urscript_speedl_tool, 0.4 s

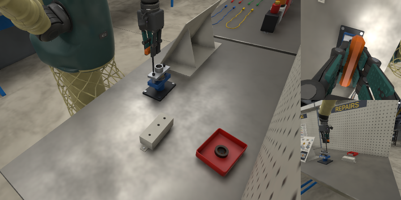R -13 368 697, 0 100 0, -79 0 61, 16. Base. Camera 1458, -4 67 74, 100 6 0

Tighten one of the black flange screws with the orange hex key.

speedl(in_tool([0.000, -0.001, 0.000, -0.02, 0.00, -2.08]), a=5)
rq_move(255)
set_base([0.000, 0.000, 0.000])
